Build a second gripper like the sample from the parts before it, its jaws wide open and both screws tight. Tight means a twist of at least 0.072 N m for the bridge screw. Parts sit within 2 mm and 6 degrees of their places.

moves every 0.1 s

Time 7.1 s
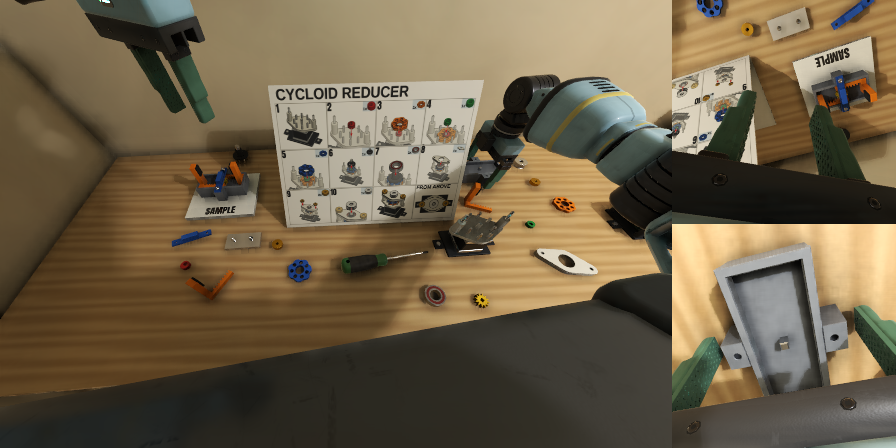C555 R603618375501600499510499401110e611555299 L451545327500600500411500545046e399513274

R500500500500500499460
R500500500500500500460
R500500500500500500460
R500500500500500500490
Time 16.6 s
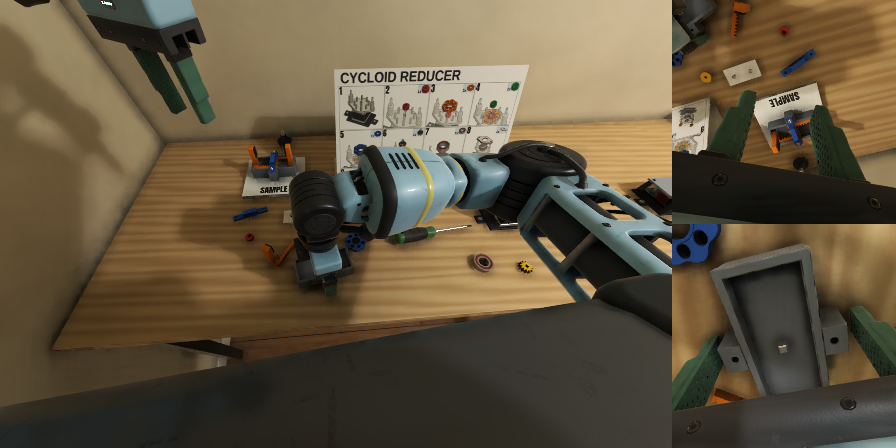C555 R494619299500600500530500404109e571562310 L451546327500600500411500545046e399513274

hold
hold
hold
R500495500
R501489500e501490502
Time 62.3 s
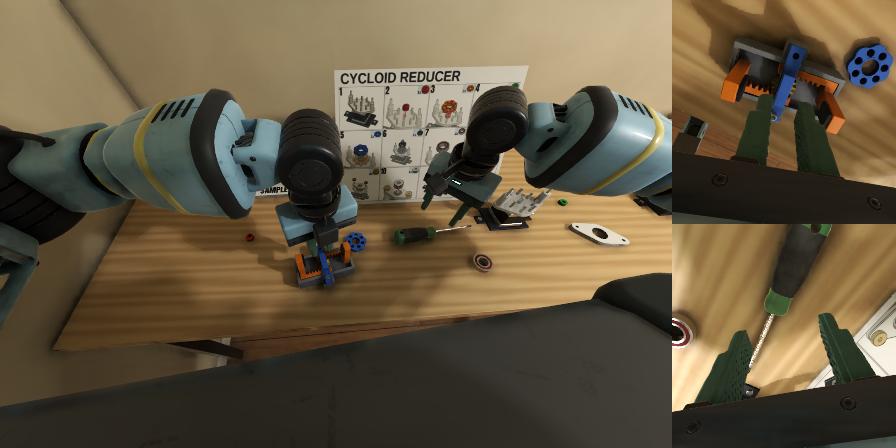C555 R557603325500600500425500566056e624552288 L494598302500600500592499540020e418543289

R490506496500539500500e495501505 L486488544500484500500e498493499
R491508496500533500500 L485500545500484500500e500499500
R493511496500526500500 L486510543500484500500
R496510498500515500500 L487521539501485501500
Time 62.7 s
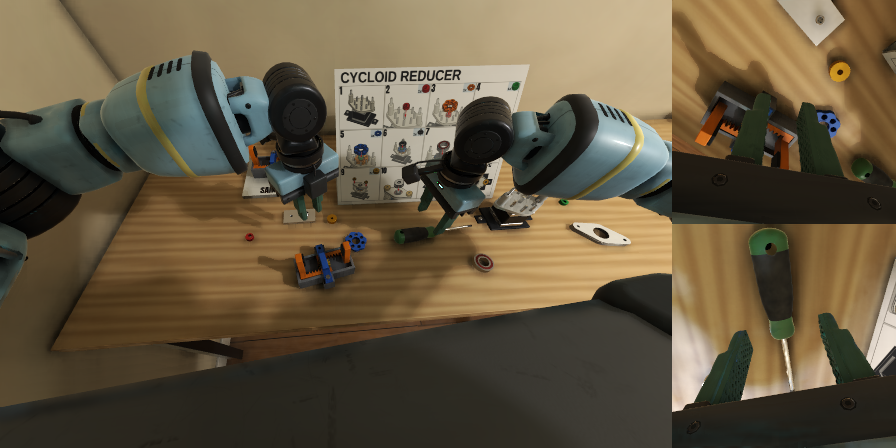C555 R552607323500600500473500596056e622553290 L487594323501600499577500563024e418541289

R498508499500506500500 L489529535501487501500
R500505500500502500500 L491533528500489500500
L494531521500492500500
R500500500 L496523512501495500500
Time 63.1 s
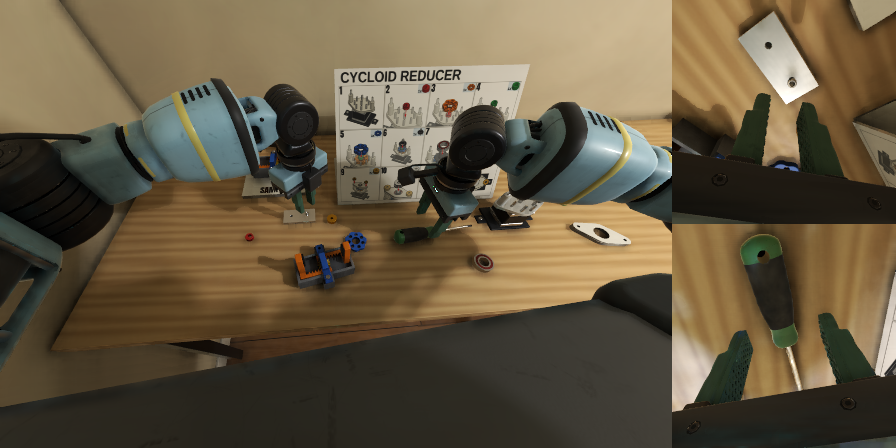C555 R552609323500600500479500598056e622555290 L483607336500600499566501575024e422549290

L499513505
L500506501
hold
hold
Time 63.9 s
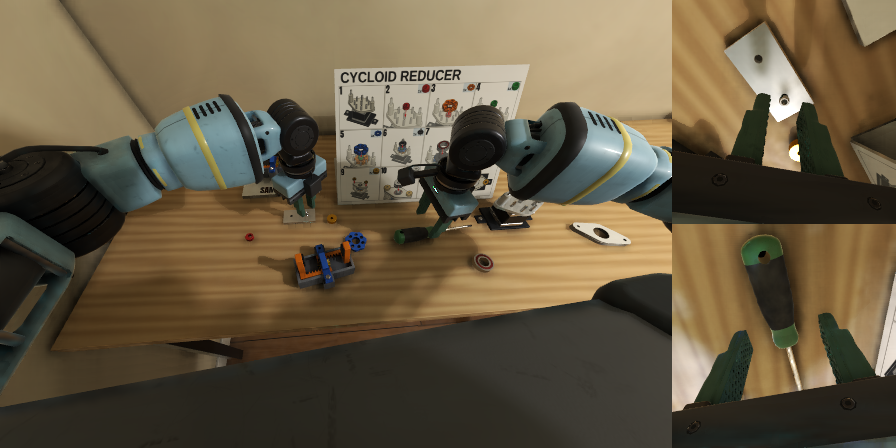C555 R552609323500600500478500598056e622555290 L483612337500600500564500577024e422551290

L500511500e501502500
L500510500
L500506501
hold
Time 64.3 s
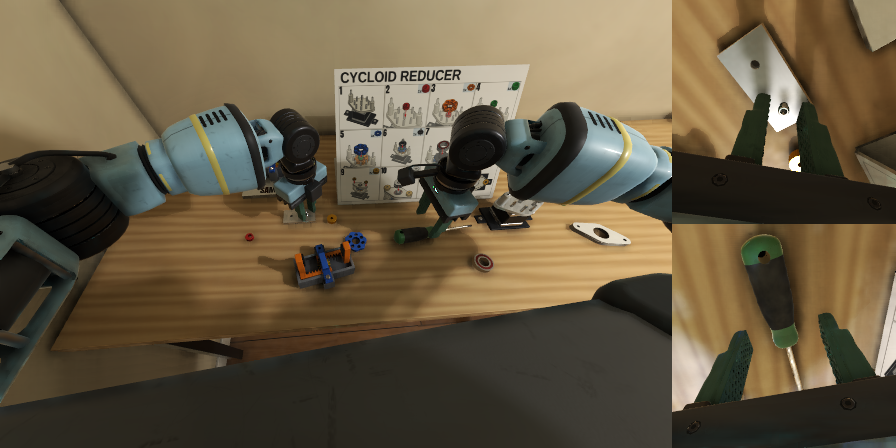C555 R552609323500600500478500598056e622555290 L483616337500600500564500576024e423553290

hold
L500500500500500500476
hold
hold
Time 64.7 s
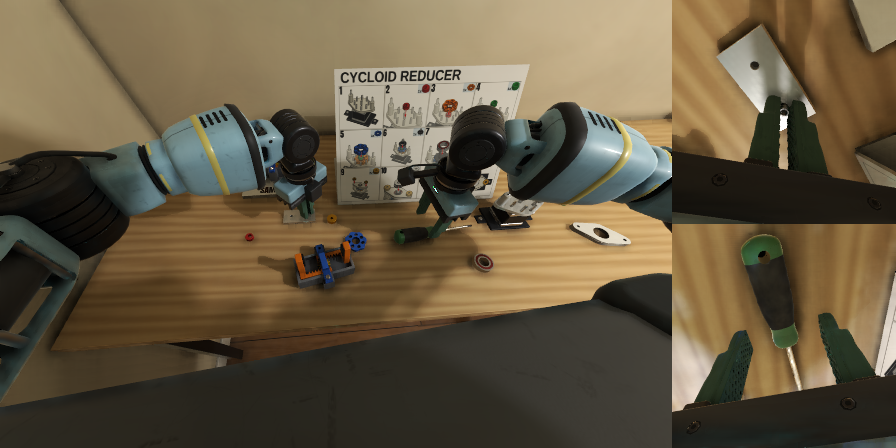C555 R552609323500600500478500598056e622555290 L483616338500600500564500576008e423553290

hold
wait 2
L500496499
L501491498500501500500
L503485492500505500500
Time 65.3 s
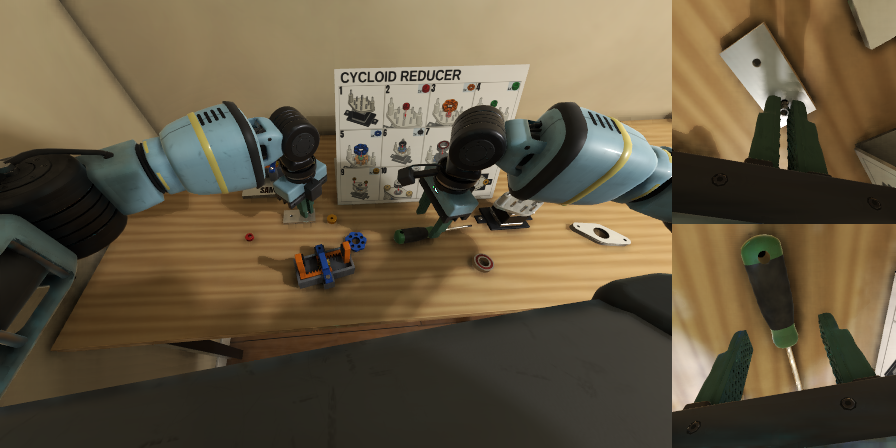C555 R552609323500600500478500598056e622555290 L483614337500600500565500576008e422552290

L506483483500510500500
L509483472500516500500
L512484463500521500500
L514485459499524500500e495490499
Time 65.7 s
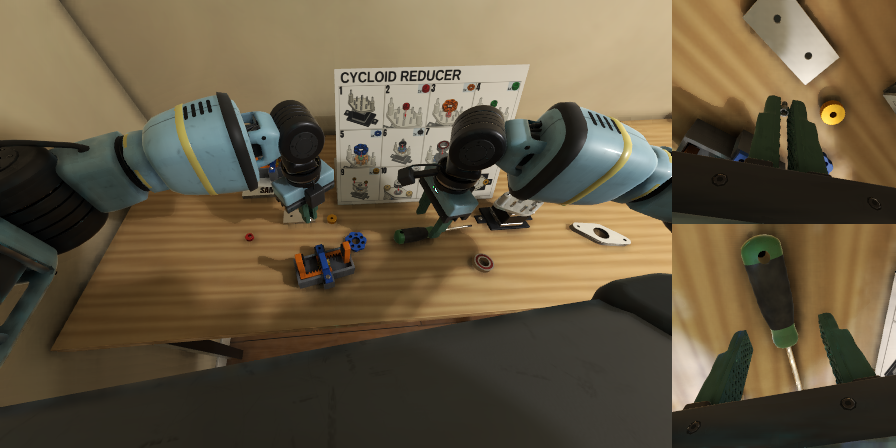C555 R552609323500600500478500598056e622555290 L487607326500600501580499559008e419548289

L514488459499524500500e496490499
L511494466499520500500
L508500474499515500500
L505503485499509500500
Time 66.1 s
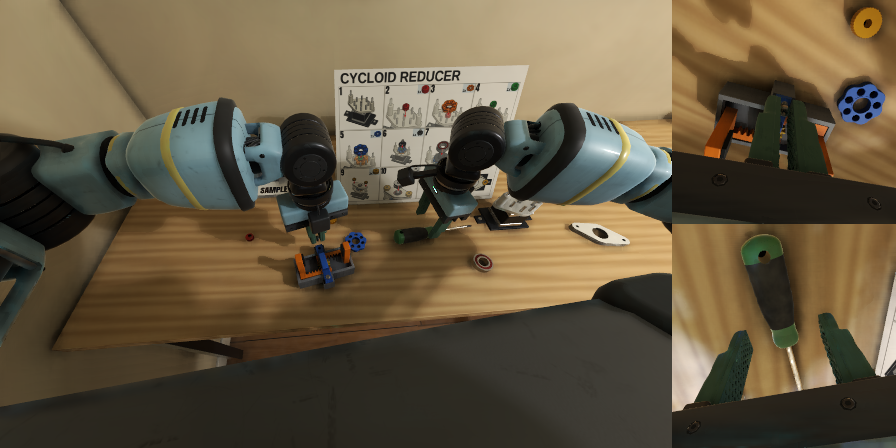C555 R552609323500600500478500598056e622555290 L492604311500600500595500533008e418546289

L503505494500504500500
hold
hold
hold
L499501501
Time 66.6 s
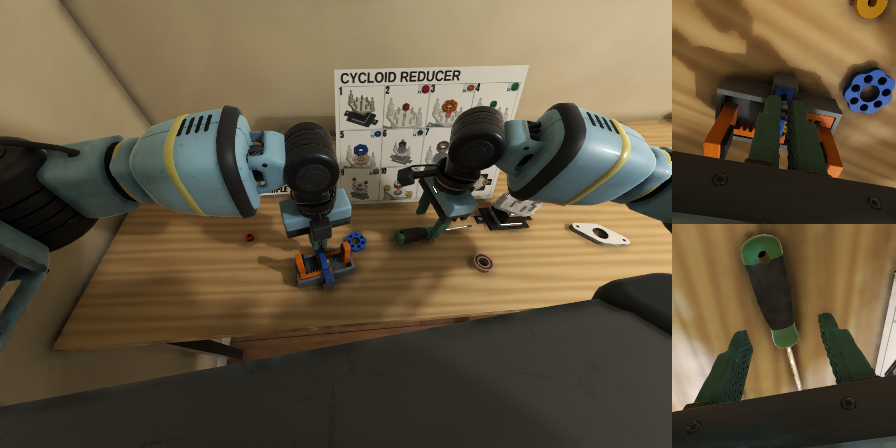C555 R552609323500600500478500598056e622555290 L493606309500600500596500529008e418547289

L499502501
L499504501
L500505500
L500506500
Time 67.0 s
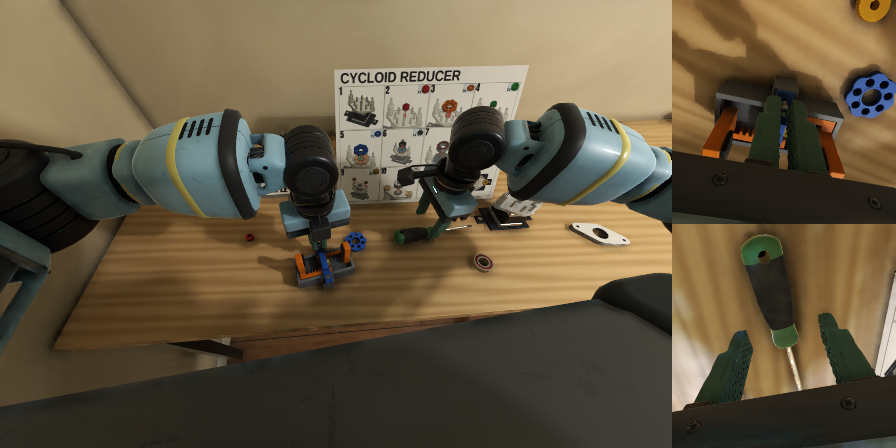C555 R552609323500600500478500598056e622555290 L492607310500600500596500529008e418548289

L500505500
L500503500
hold
hold
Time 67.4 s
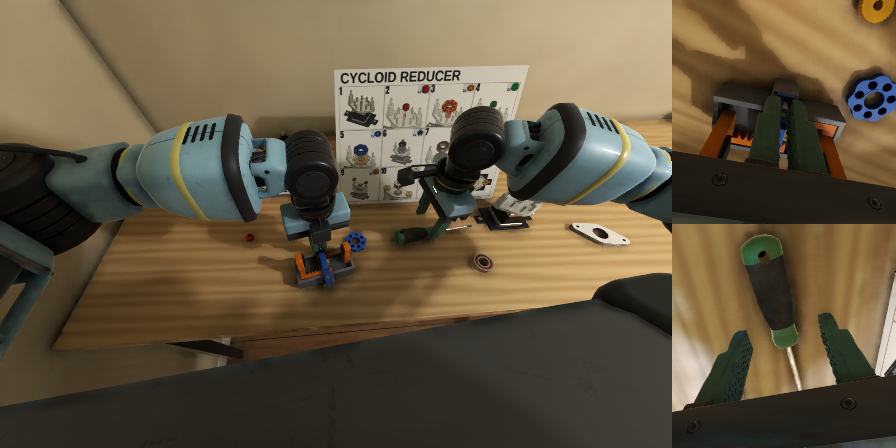C555 R552609323500600500478500598056e622555290 L492609310500600500596500529008e418549289

L500503500
L500506500
hold
hold
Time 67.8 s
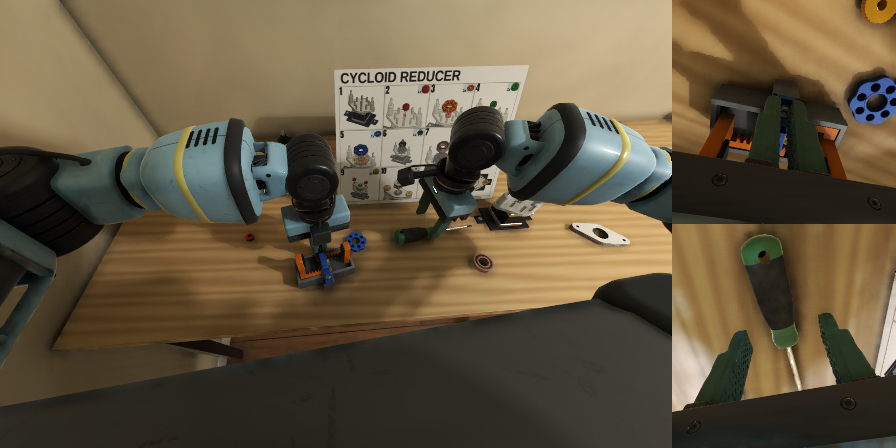C555 R552609323500600500478500598056e622555290 L492610310500600500596500529008e418550289

hold
L500501500500500500515
L500501500500500500512
hold
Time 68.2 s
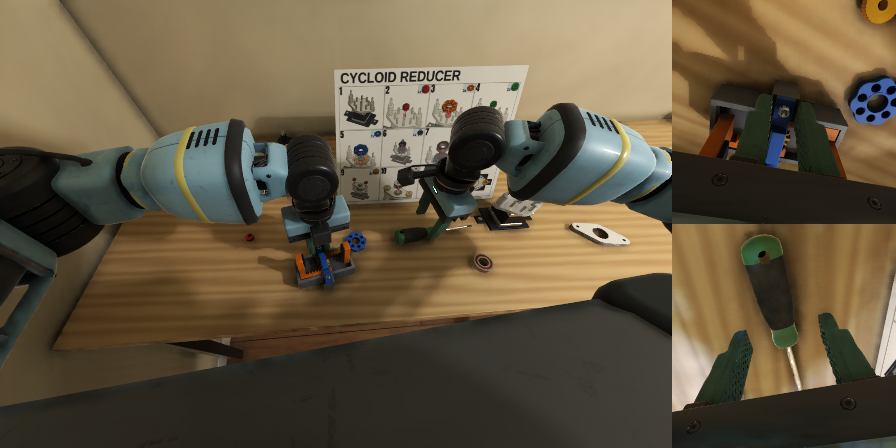C555 R552609323500600500478500598056e622555290 L492610310500600500596500529020e418550289

hold
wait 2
R499504499
R498508497
R498513497
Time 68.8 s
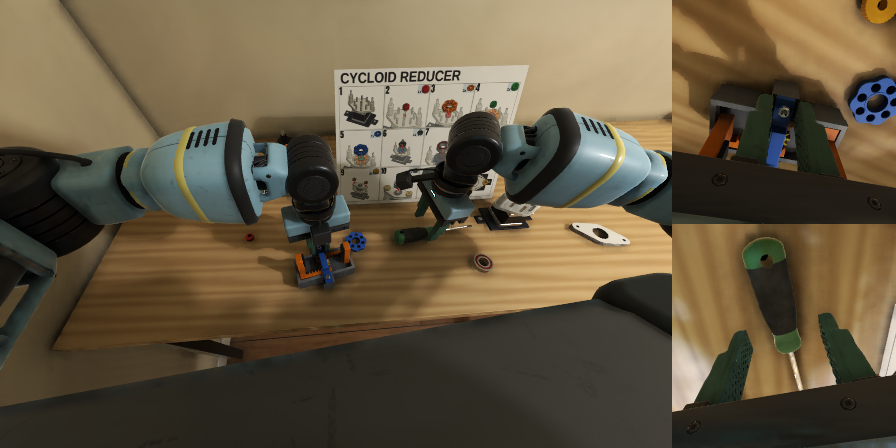C555 R551611322500600500478500598056e622555290 L492610310500600500596500529020e418550289

R498516498
R499517499
R500516499
R500512500
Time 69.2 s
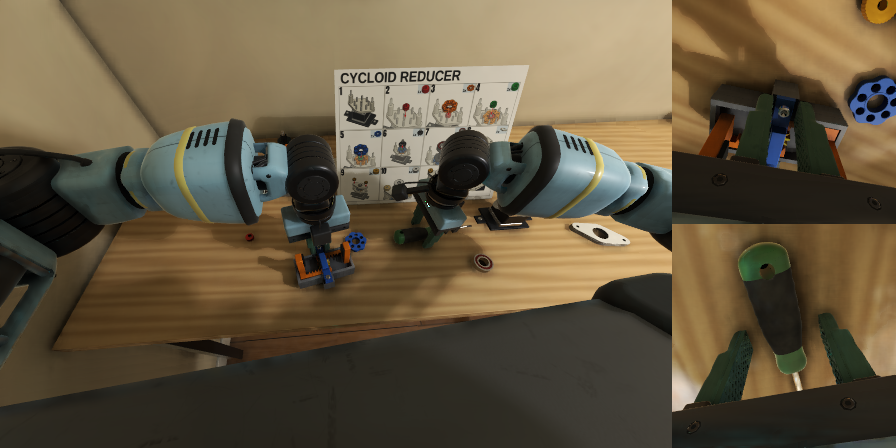C555 R551618322500600500478500598056e621559289 L492610310500600500596500529020e418550289

R500509500
hold
R500501500
hold
R500500500500500500460
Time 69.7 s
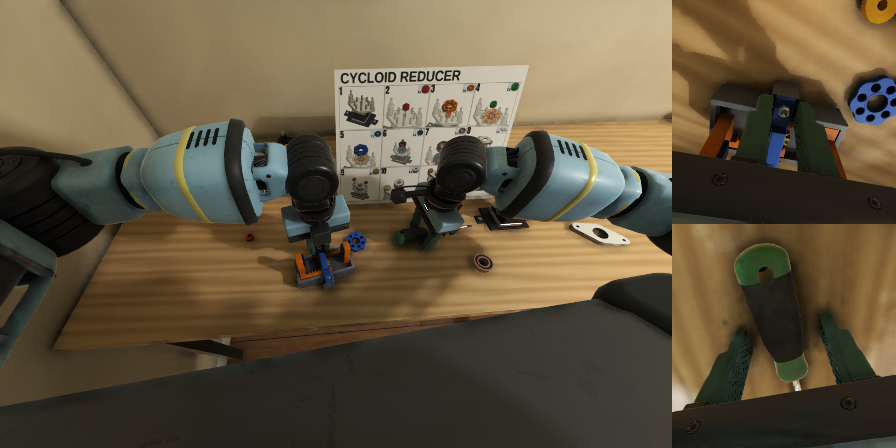C555 R551620322500600500478500598056e621560289 L492610310500600500596500529020e418550289

R500500500500500500460
R500500500500500500460
R500500500500500500462
hold
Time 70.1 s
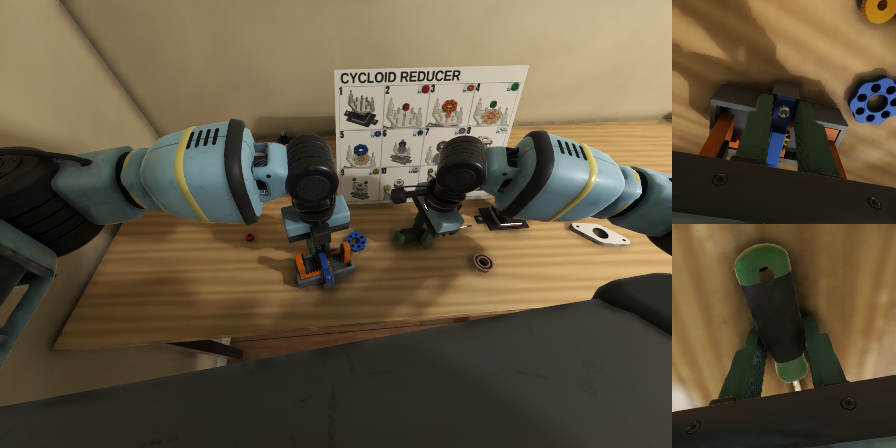C555 R551620322500600500478500598031e621560289 L492610310500600500596500529020e418550289

hold
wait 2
R499495500 L500494500500499499500
R497488500499499501500 L501486500501496499500
R488476500497496505500 L501475501502488498500
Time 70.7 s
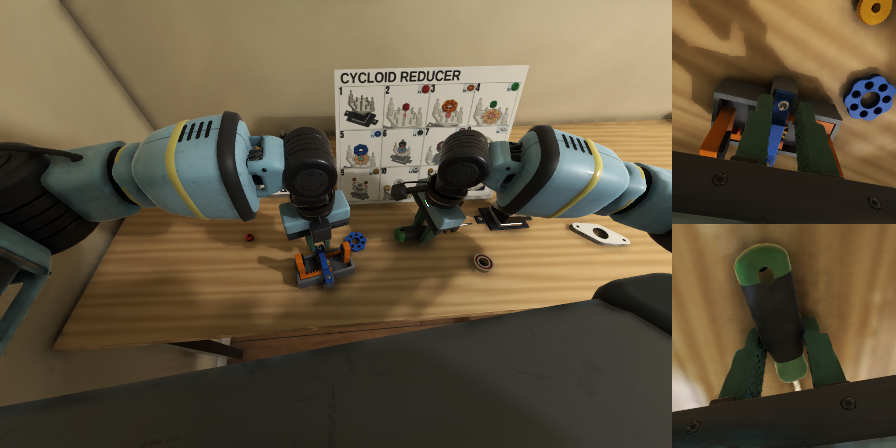C555 R550618322499600499478500598031e621559289 L492607310501600501595499532020e418549289

R478468501495494508500e493489509 L501466501502478496500
R468463501492491511500e487489514 L501461501502470494500
R461461501490489514500 L501460501503464492500e488480496
R458460501490488517500 L501458502502461491500e488478495
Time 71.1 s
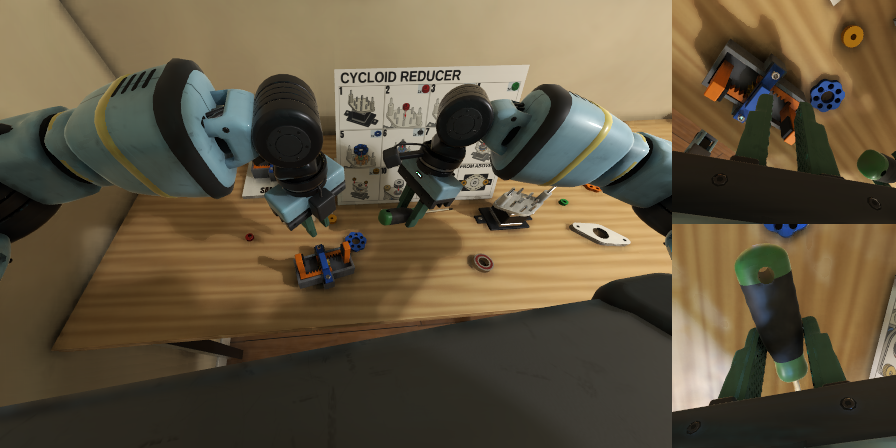C555 R535600322482597485463507592031e616555295 L493589310510599508567488573020e414541287

R457459502491487518500 L502457502501460490500
R457460502491488519500 L502457502500460489500
R457460502492489519500 L502457502499460488500
R459460502493489519500 L502456502497460487500
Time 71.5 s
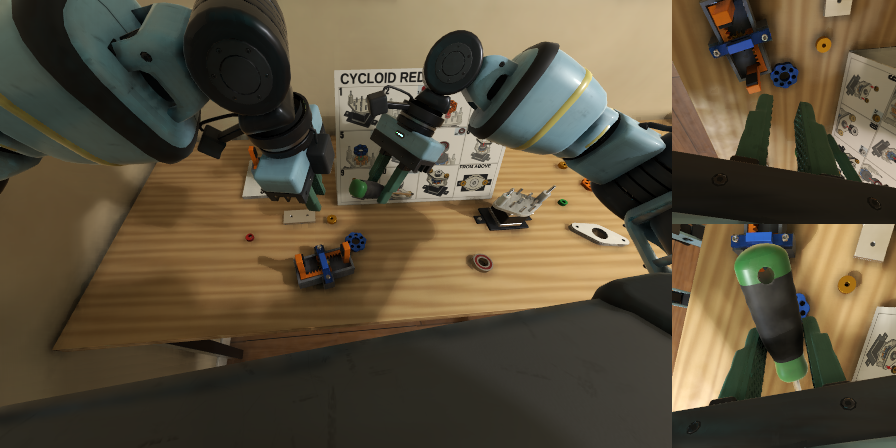C555 R517583323460586467445506583031e605554302 L494570311520597516511481598020e409533285

R462462501494490518500e485501507 L502457501496460486500e493479493
R472472501496493513500e481500509 L501458502496462486500
R482482501498496508500e486501506 L501458501495463486500
R491492500 L502457501494463484500
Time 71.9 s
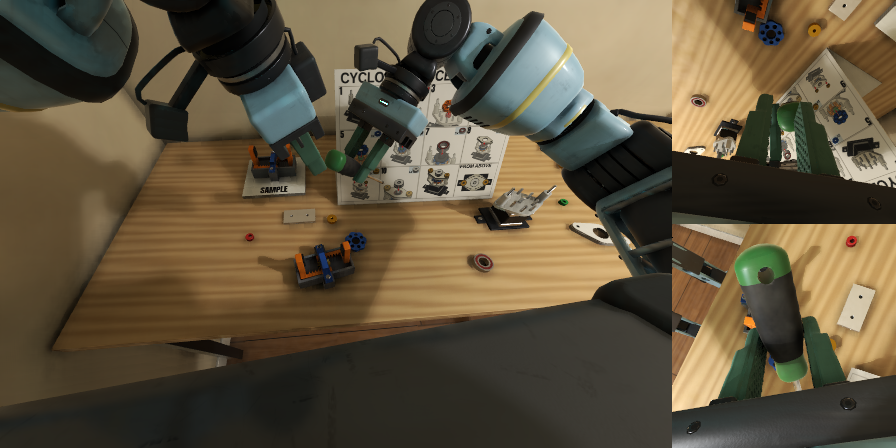C555 R506572323449576459437500577031e596554306 L494551311530592524453492588020e407524282

R498498500499500501500 L503457502493463483536
L502462502492463482500
R501500500500500500500 L501468502491464482500
L499480503490465481500e490493492
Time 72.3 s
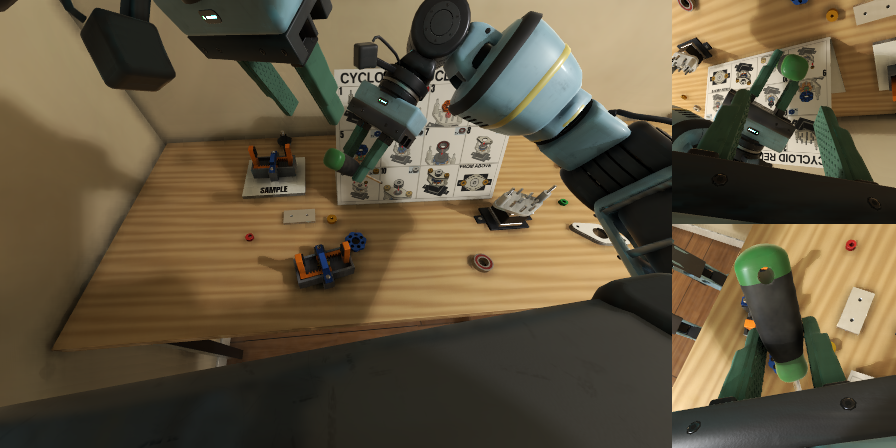C555 R506572323449575458437500577031e596554306 L495535312539586532415520549056e404518279

L499492504489465480500e486499492
L499505504488466479500
L500516503487467478500
L501528502487468478500
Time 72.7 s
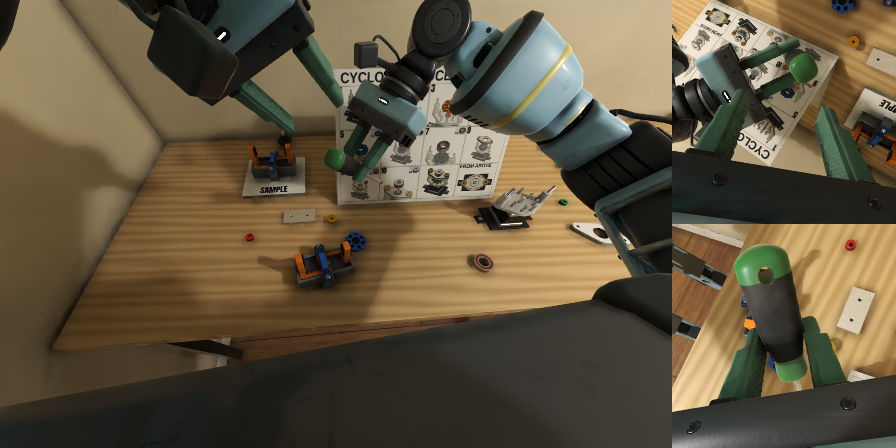C555 R506572323449575458437500577031e596554306 L495539314548579539415553498056e398520277

L501535501487470478500
L502536501487473479500
L503534502488477482500
L504524503492485488500e496517500
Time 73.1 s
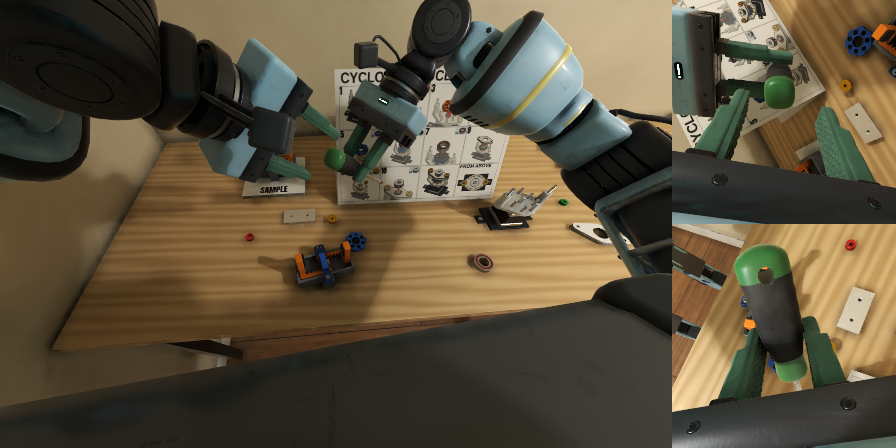C555 R506572323449576458437500577031e596554306 L496554315554572544441570459056e393533276

L504514503496493494500e499506500
R500500500 L502506501e499503500
hold
hold
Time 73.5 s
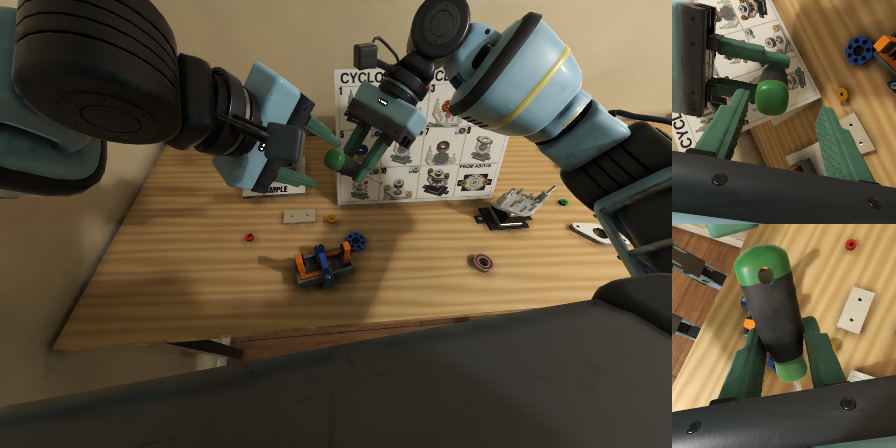C555 R506572323449576458437500577031e596554306 L497556315555571545445571455056e392535276

hold
L503500504
L506502508499500500500
L510507512
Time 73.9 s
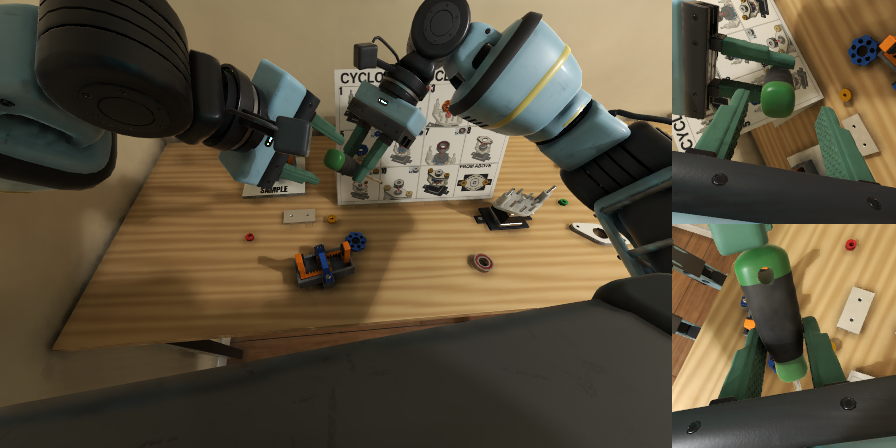C555 R506572323449576458437500577031e596554306 L498557318555571544445570455056e394535277

L514511514499500500500
L515515514
L515517512
L512515509
